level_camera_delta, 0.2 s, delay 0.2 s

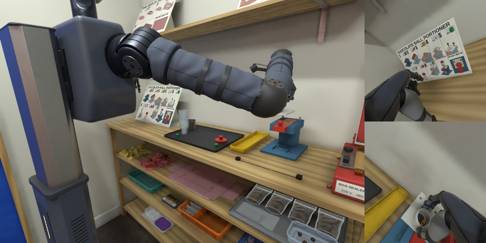R 408 161 786, -1 100 0, 63 1 78, 39, tips 15 19 124, 23 74 126, 5 73 125, -10 42 56, -22 42 51. L -302 99 1163, 0 100 1, -31 1 -95, 72, tips 15 12 123, 15 -105 123, 6 -44 74, -10 -40 66, -21 -39 60. Base. Camera 348, -1 25 97, 100 4 0

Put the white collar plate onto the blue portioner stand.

R535502482501497499485t503529492i498485497m501487496r500500500l501500500 L500500500500500500501t500501499i500500500m500500499r500500500l500500500
